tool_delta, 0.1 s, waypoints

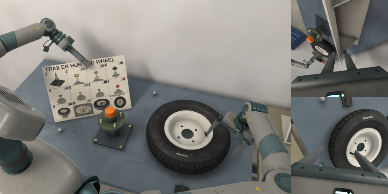R 344 948 642, -21 96 16, -77 -26 58, 128. L -298 838 1045, 69 68 -23, -22 50 84, 35. Base. Camera 1086, 0 72 69, 100 -1 0

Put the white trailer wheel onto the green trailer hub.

R500500500 L500499499500500499500
